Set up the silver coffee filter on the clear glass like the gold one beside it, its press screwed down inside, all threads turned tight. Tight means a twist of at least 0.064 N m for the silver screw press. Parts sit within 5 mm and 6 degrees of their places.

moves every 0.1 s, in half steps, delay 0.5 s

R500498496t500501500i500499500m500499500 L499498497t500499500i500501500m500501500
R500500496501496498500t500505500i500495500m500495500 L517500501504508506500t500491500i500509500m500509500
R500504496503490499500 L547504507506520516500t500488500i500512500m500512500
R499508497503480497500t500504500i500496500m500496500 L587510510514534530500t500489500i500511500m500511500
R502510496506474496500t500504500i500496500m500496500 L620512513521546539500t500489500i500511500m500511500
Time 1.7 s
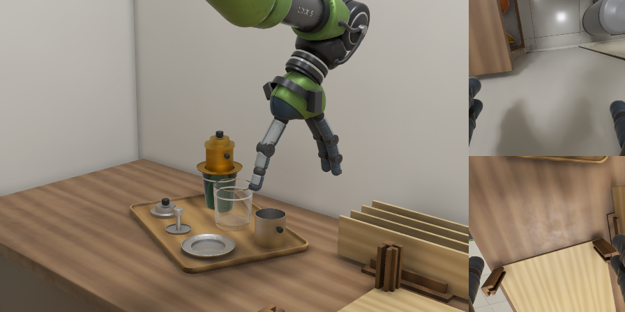C517 R524584501500600500582500558126t500425646i512574647m488574647e491501444 L334576568500600500418500443126t500575645i512426647m488426647e376534497

R502512496506466496500t500504501i500497501m500497501 L642514512528554542500t500489500i500511500m500511500
R500516494506460496500t500516503i500488502m500488502 L650514509533556540500t500489500i500511500m500511500
R498516495505456493500t500504501i500497501m500497501 L654516506537556535500t500489500i500511500m500511500
R496516494505454493500t500512501i500491501m500491501 L653516503542556529500t500494500i500504500m500504500
R496514494505454493500t500493497i500505498m500505498 L651516502545558521500t500491500i500507500m500507500
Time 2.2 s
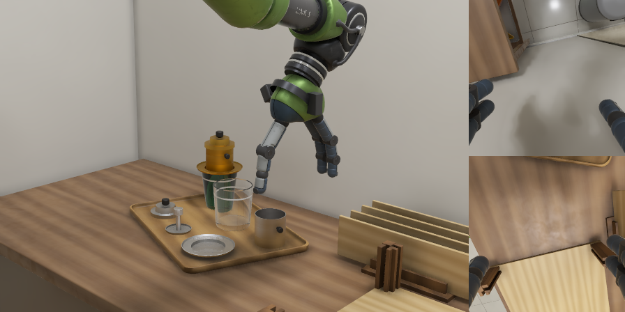C517 R524585501501600501577498563120t500431646i512568647m488568647e490501444 L343577570489599505411493454106t500562646i512439647m488439647e379535493

R496514494504454495500t500492498 L650516500548560516500t500497500i500503500m500503500
R498514490504454495500t500491498 L649514495549560507500t500497500i500504500m500504500
R496512490503454497500 L650514493548560500500t500488498i500509499m500509499
R496510488503454497500 L649512491545560491500t500499500i500501500m500501500
R494508484503454497500 L649510486541562485500t500502500i500499500m500499500
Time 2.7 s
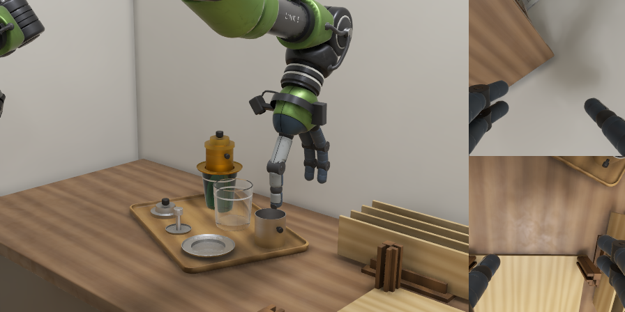C517 R525589500503600506554493584098t500443648i512558649m488558649e487504443 L376580573471587539404473488077t500547646i512453647m488453647e383537472

R492506482502454494500 L647510481536564481500
R490502478502454494500 L646508479530564476500i500499500m500499500
R487500475502454496500 L645508474524564473500
R486498472502454496500 L645506470517564470500
R483494467500454496500 L644506467511564470500
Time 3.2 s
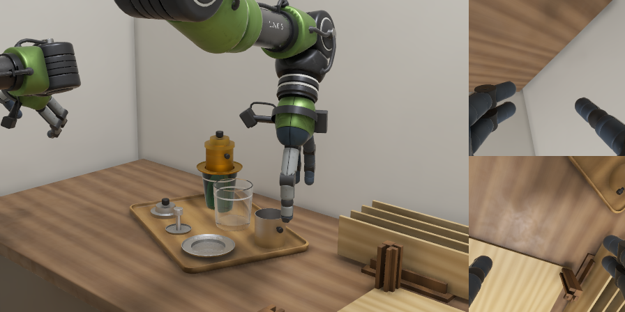C517 R524592499503599510522489597113t500434646i512565647m488565647e483509440 L409583573493566575407468520062t500539645i512460647m488460647e375536463

R479490463500454496500 L642504462506566470500
R474484459498454495500 L641502459502568470500
R469480455497454497500 L640498457495570470500
R466476451495454496500 L637494453490572472500
R463474448494454498500 L636490451487576475500
